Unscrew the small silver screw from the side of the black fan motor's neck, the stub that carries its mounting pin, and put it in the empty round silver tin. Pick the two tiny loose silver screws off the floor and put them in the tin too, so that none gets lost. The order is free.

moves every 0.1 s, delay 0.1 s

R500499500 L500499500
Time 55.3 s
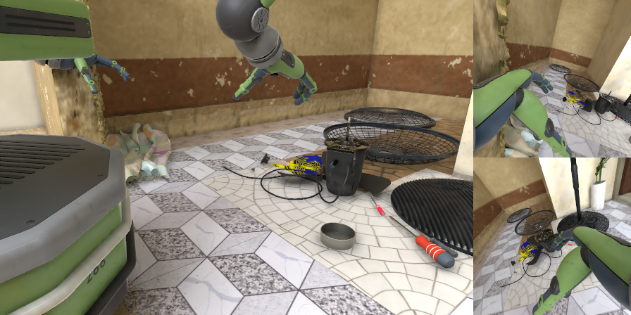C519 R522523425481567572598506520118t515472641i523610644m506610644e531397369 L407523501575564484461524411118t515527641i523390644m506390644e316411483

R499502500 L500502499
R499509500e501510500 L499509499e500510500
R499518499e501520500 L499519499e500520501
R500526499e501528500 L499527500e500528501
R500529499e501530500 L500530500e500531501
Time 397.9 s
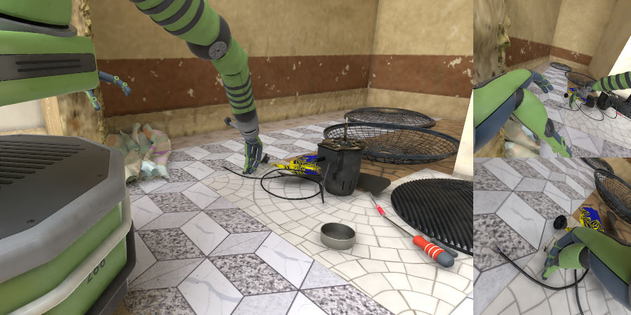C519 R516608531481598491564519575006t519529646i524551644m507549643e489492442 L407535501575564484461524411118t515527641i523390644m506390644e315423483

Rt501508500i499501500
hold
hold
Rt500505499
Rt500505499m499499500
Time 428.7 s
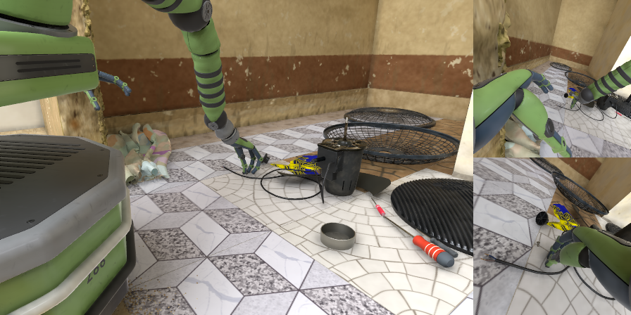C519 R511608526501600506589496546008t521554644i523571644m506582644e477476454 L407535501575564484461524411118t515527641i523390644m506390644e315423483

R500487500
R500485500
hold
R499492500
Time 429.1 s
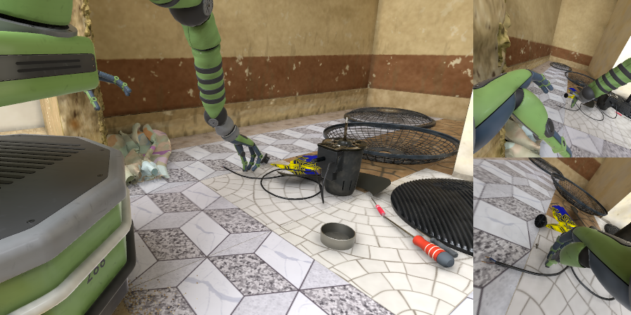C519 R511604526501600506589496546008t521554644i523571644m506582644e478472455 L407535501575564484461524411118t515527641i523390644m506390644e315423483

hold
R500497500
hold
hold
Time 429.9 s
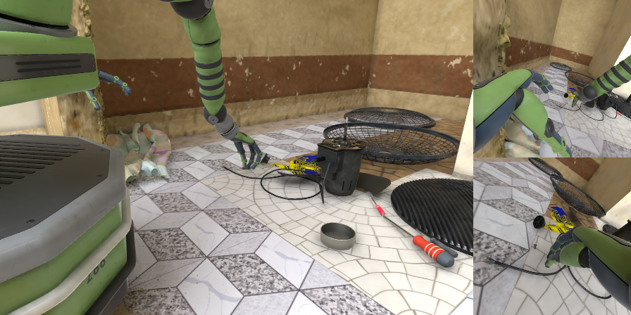C519 R510602524502600506589496546008t521554644i523571644m506582644e478469455 L407535501575564484461524411118t515527641i523390644m506390644e315423483

R496492447501501496500
R499493439501501496500
R503494435500501496500
R507496433500502497500
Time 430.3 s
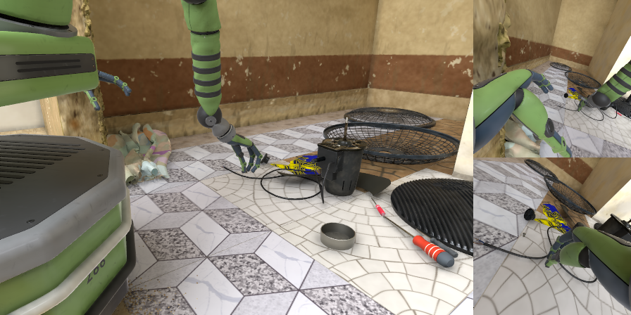C519 R509601511505600507589492545008t521554644i523571644m506582644e480460456 L407535501575564484461524411118t515527641i523390644m506390644e315423483

R510497431500502497500
R512498431500502497500
R513498431
R515498431500502498500
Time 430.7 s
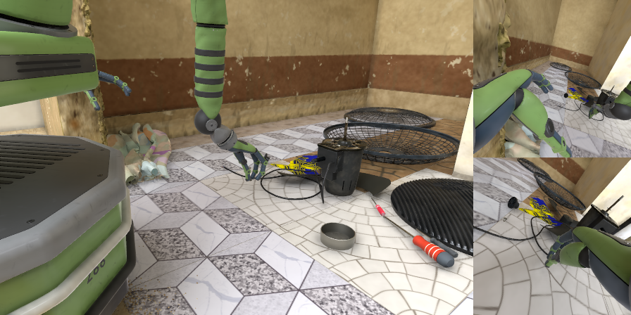C519 R513600488510599508589488543008t521554644i523571644m506582644e486455454 L407535501575564484461524411118t515527641i523390644m506390644e315423483

R519497433500502498500
R523497435
R528497437499502499500
R532496438
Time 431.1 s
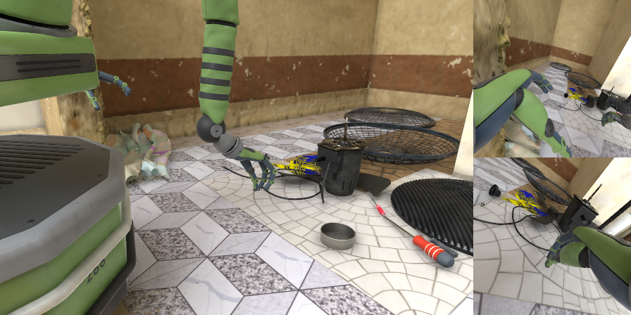C519 R518599467512599507590486542008t521554644i523571644m506582644e494454449 L407535501575564484461524411118t515527641i523390644m506390644e315423483

R534496439499502500500
R536496439
R536496440499502500500
R538496442
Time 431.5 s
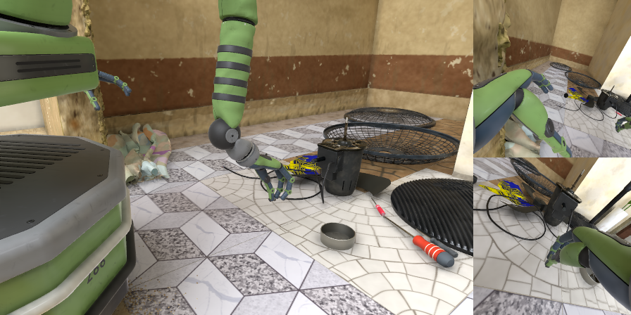C519 R529598449512599506590486541008t521554644i523571644m506582644e504454442 L407535501575564484461524411118t515527641i523390644m506390644e315423483

R539497446
R541498450
R543499454
R545500457
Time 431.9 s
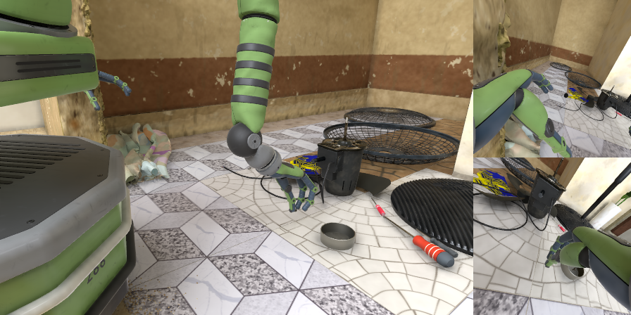C519 R539598434512599505591486540008t521554644i523571644m506582644e514454433 L408535501575564484461524411118t515527641i523390644m506390644e315423483

R544501459
R542501463
R534500470
R525500478
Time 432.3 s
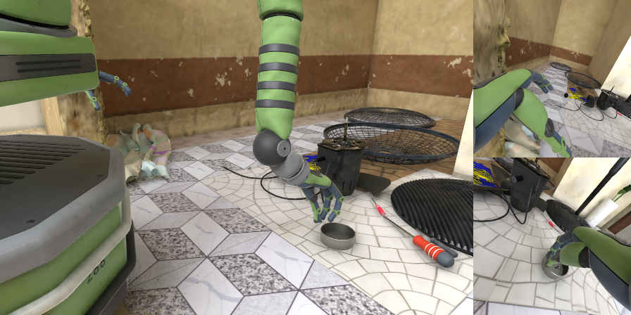C519 R554598420512599505591487540008t521554644i523571644m506582644e521455423 L408535501575564484461524411118t515527641i523390644m506390644e315423483

R515499486
hold
hold
hold
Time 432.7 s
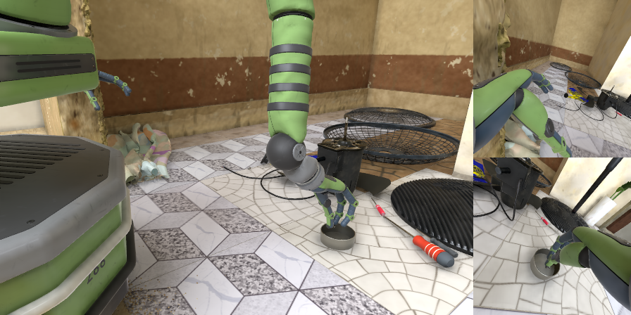C519 R559599415512599505591487539008t521554644i523571644m506582644e525455418 L408535501575564484461524411118t515527641i523390644m506390644e315423483

hold
R498502503497500494500
R496505505495500489500
R495511505495500489500
R497516502
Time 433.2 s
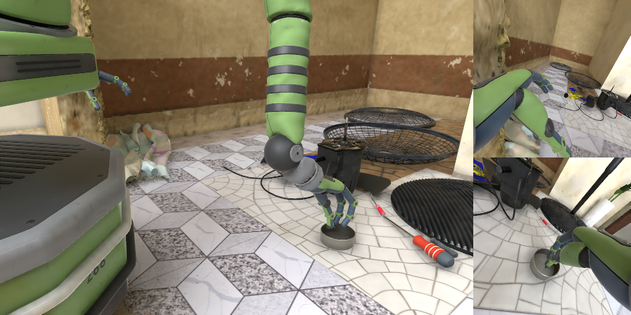C519 R559599416516599504590484540008t521554644i523571644m506582644e523457420 L408535501575564484461524411118t515527641i523390644m506390644e315423483

R499518501
R500518500
R499514500
R500510500
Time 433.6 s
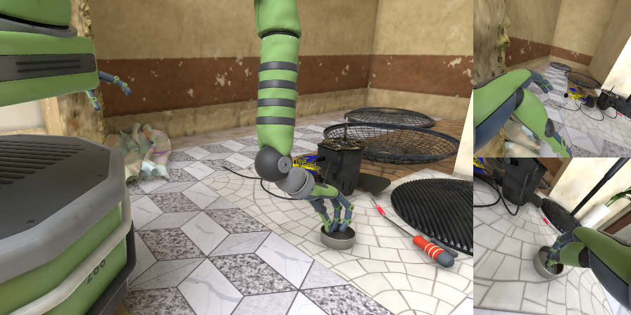C519 R558604416522597501589479540008t521554644i523571644m506582644e520464423 L408535501575564484461524411118t515527641i523390644m506390644e315423483

R500506500
R500503500
R500501500
hold
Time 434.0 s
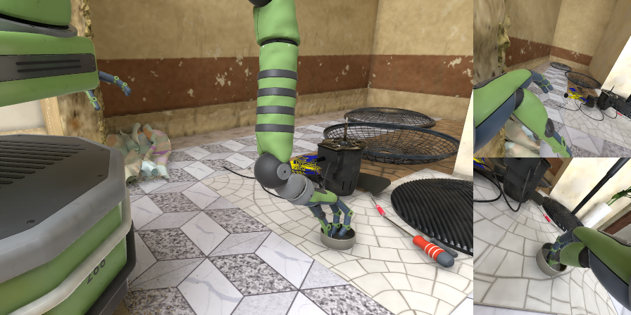C519 R558607416522597500589479540008t521554644i523571644m506582644e520467423 L407535501575564484461524411118t515527641i523390644m506390644e315423483

hold
Rt502501500i499503500
hold
Rt503502499i499503500
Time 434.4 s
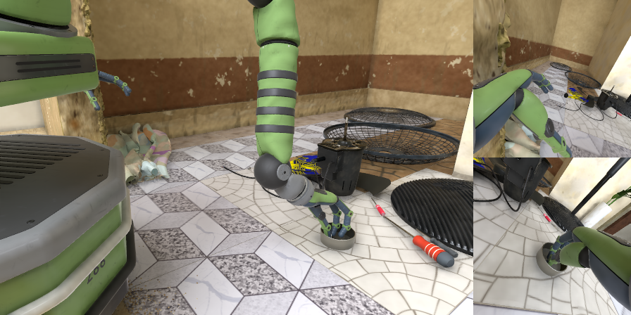C519 R558608416523597501589479540008t521554644i523572644m506582644e520467423 L408535501575564484461524411118t515527641i523390644m506390644e315423483

Rt502502499i500503500
Rt501501500
Rt499499500i500503500
Ri500503500
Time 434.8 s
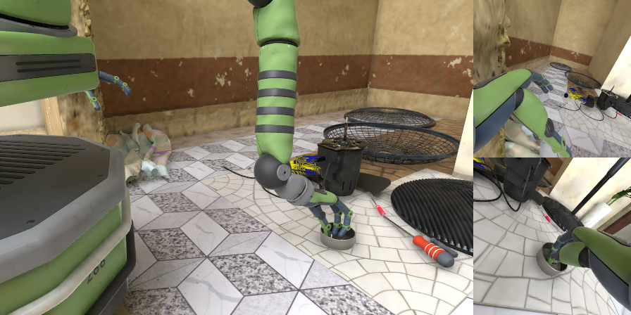C519 R558608416523597501589479540008t524556643i523576644m506582644e520467423 L408535501575564484461524411118t515527641i523390644m506390644e315423483

Rt499499500
Rt499499500i501503500
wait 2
R500496500t500501500i500501500
R500492500
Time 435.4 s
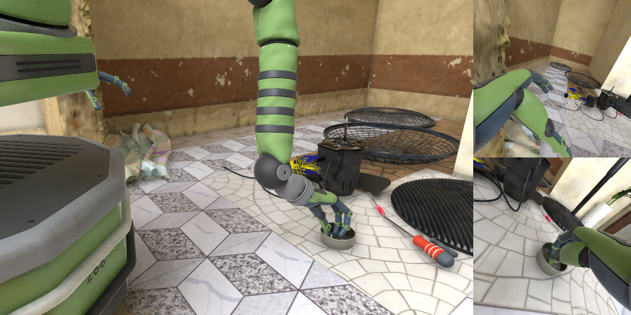C519 R558608416523597501589479540012t523554644i523580644m506582644e520467423 L408535501575564484461524411118t515527641i523390644m506390644e315423483

R500484500
R500477500
R500473500
R500472500
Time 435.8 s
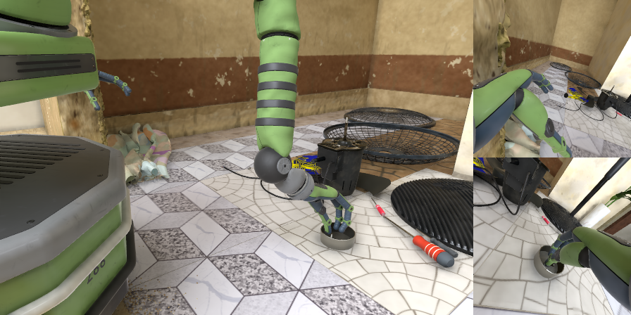C519 R558603416523597501589479540011t523556644i523581644m506582644e520464423 L408535501575564484461524411118t515527641i523390644m506390644e315423483

R500477500
R500483500
hold
hold
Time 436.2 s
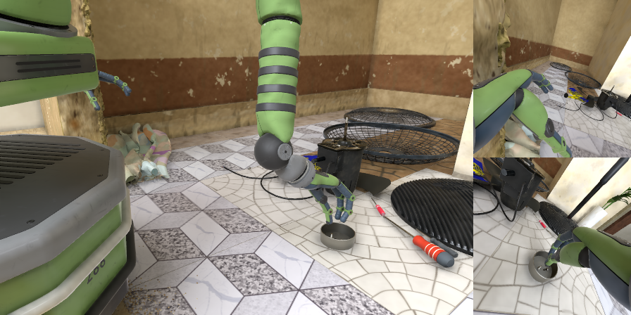C519 R558597416523597501589479540011t523556644i523581644m506582644e521457424 L408535501575564484461524411118t515527641i523390644m506390644e315423483

hold
hold
R495498504500500501500
R489498510501500501500
R478497521502500503500
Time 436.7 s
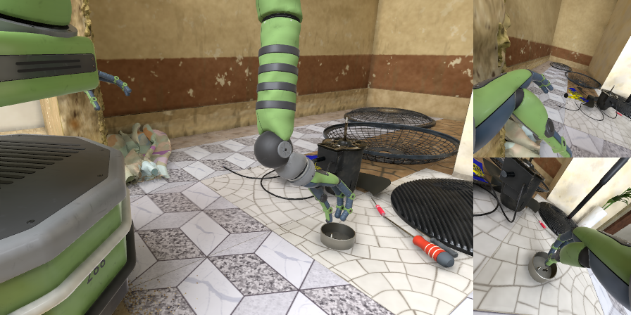C519 R558596417522598501589480540011t523556644i523581644m506582644e521456424 L408535501575564484461524411118t515527641i523390644m506390644e315423483

R468496530502500504500
R459496538503500505500
R453496543503500506500
R453496547503499505500
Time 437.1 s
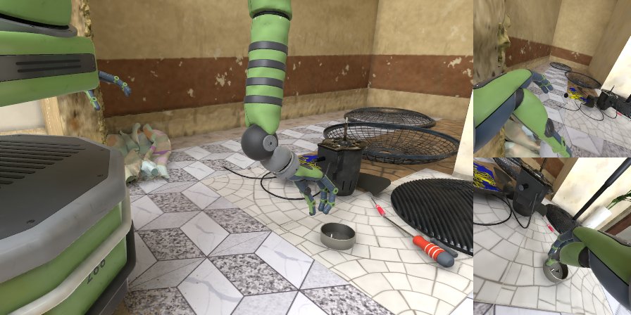C519 R548595426518598503590482540011t523556644i523581644m506582644e518453428 L408535501575564484461524411118t515527641i523390644m506390644e315423483

R453497551503498504500
R457498556503497502500
R459500559503495500500
R461501561503494499500
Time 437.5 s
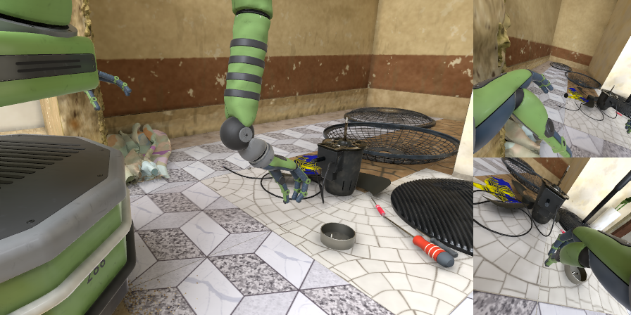C519 R534595442514599506590484541011t523556644i523581644m506582644e511451436 L408535501575564484461524411118t515527641i523390644m506390644e315423483

R462502562502493498500
R462502563502494498500
R463502563502493497500
R467503563502493497500
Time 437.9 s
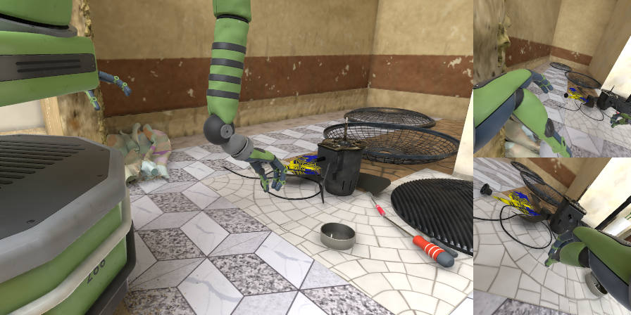C519 R523596461515598510587482547011t523556644i523581644m506582644e501452444 L407535501575564484461524411118t515527641i523390644m506390644e315423483

R472504564503493497500
R479506564503492498500
R485507565503492499500
R490509565502492499500
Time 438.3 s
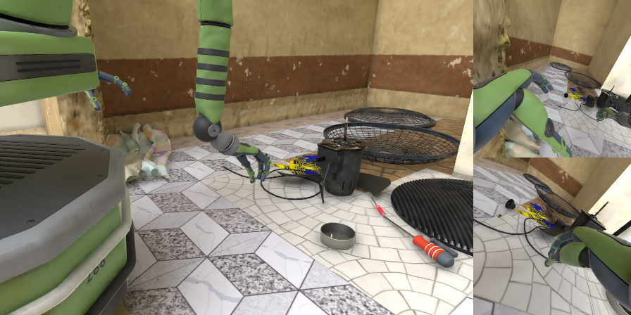C519 R515597481517598513582478553011t523556644i523581644m506582644e491454451 L407535501575564484461524411118t515527641i523390644m506390644e315423483

R493509565502492499500
R493510565502491498500
R494509565503491498500
R494509565503491498500
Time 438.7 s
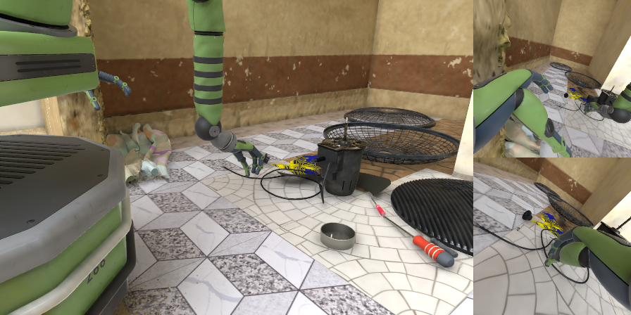C519 R513600499517597516578477558011t523556644i523581644m506582644e484460454 L407535501575564484461524411118t515527641i523390644m506390644e315423483

R494509565503491498500
R494508563502492499500
R494508559502492499500
R495506548502494499500
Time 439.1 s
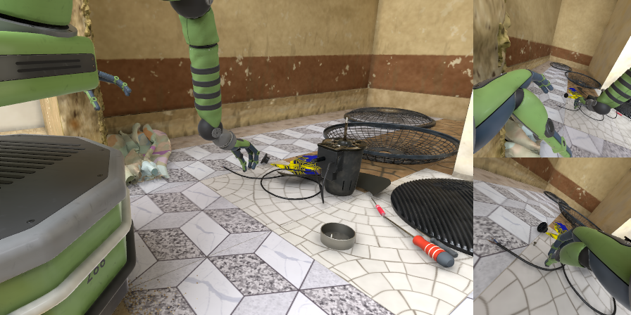C519 R511604519517597519572474565011t523556644i523581644m506582644e478468456 L407535501575564484461524411118t515527641i523390644m506390644e315423483

R496504535502495499500
R498502521
hold
hold
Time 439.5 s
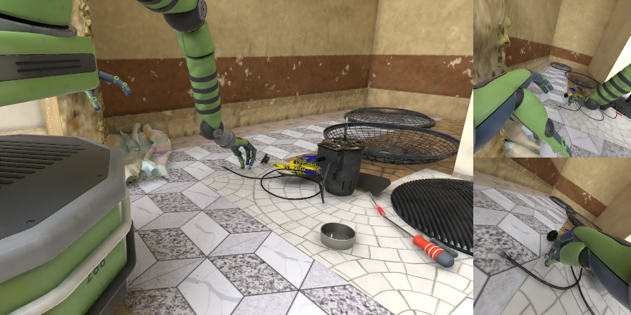C519 R510605532517596522567473569011t523556644i523581644m506582644e474476455 L407535501575564484461524411118t515527641i523390644m506390644e315423483

hold
hold
Rt502515496i500509500m500510500
Ri500519500m500519501
Rm500519501
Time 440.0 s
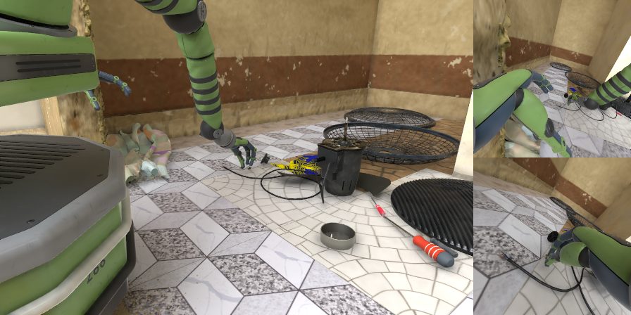C519 R510606533517596522567472569010t523558643i523583644m506584644e474477455 L407535501575564484461524411118t515527641i523390644m506390644e315423483

Rm500516500
hold
hold
hold
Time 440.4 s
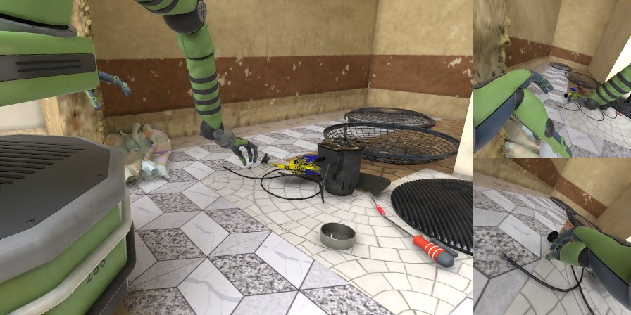C519 R510606533517596522567472569018t525570640i523600644m506606644e474477455 L407535501575564484461524411118t515527641i523390644m506390644e315423483

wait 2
R500501501499500501500
R500503501498500502500
R500506501497500503500
R500507500497500503500
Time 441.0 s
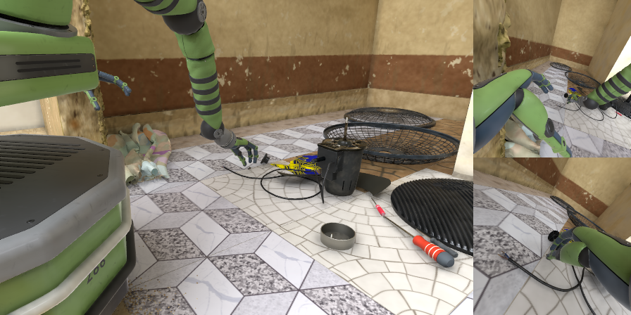C519 R510606533516597521568474569018t525570640i523600644m506607644e474477455 L407535501575564484461524411118t515527641i523390644m506390644e315423483

R500507500
R501506500
R501505500
hold
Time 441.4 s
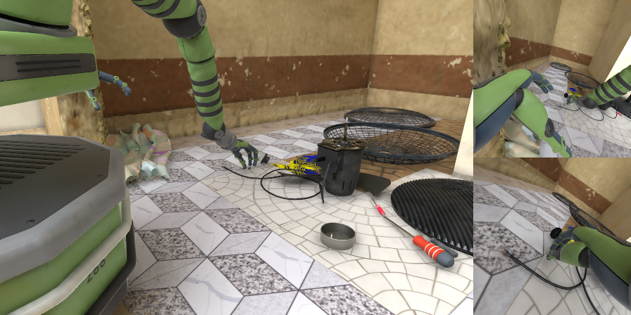C519 R510609533513597519568477570018t525570640i523600644m506607644e474480454 L407535501575564484461524411118t515527641i523390644m506390644e315423483

hold
R501500500
R501500501
hold
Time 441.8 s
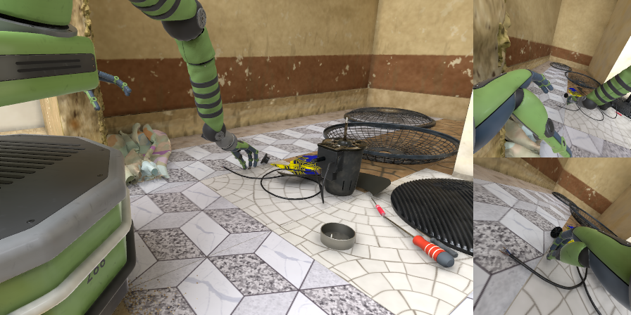C519 R510610533513597519568477570018t525570640i523600644m506607644e473481454 L407535501575564484461524411118t515527641i523390644m506390644e315423483

R501499502
R502499502i499499500
hold
R502499501i499498500
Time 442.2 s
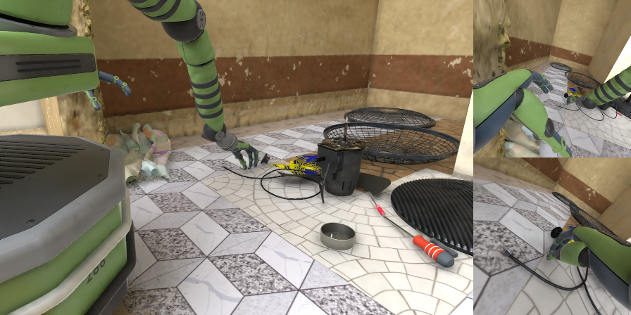C519 R510610533513597519568477570018t525570640i523600644m506607644e473482454 L407535501575564484461524411118t515527641i523390644m506390644e315423483

R502500501
R502500501i500499500
R501500501i501500500
hold
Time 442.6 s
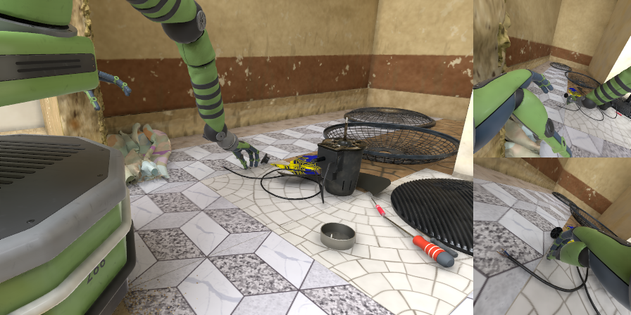C519 R511610534513597519568477570017t525571640i522599644m506607644e473482454 L407535501575564484461524411118t515527641i523390644m506390644e315423483

Ri502501501
hold
hold
Ri499499500
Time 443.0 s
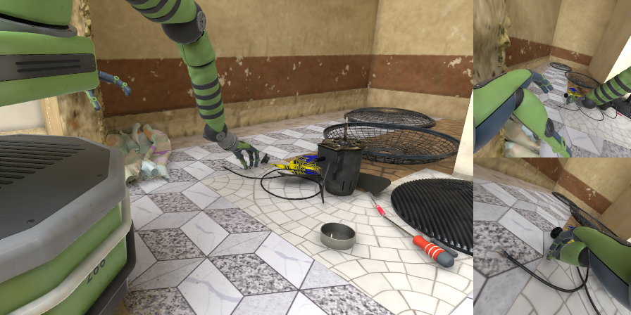C519 R511610534513597519568477570018t525571640i524601644m506607644e473483453 L407535501575564484461524411118t515527641i523390644m506390644e315423483

R500499500i498498499
Ri497497499
Ri497497499
Ri498498499
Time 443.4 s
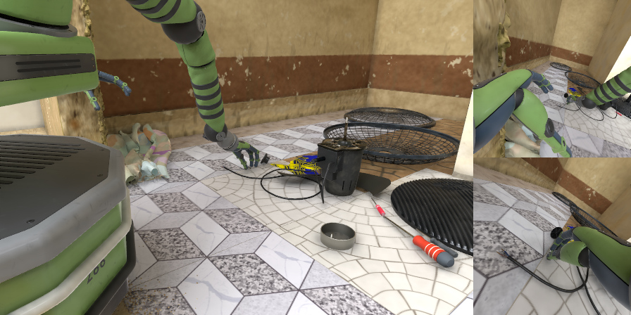C519 R511610534513597519568477570018t525570640i523599644m506607644e473483453 L407535501575564484461524411118t515527641i523390644m506390644e315423483

hold
Ri502501501
Ri504503502
Ri505502502
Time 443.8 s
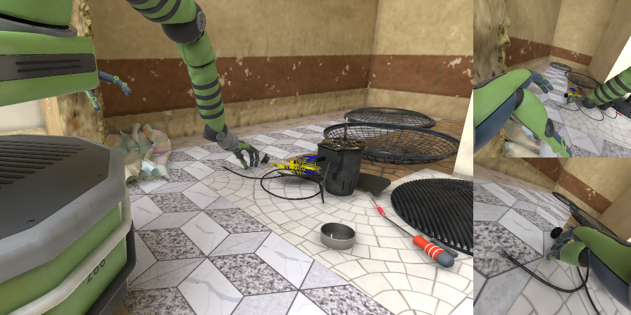C519 R511610534513597519568477570017t525571639i521598643m506607644e473483453 L407535501575564484461524411118t515527641i523390644m506390644e315423483

Ri505502502
Ri502500501
Ri499499500
Ri496498499
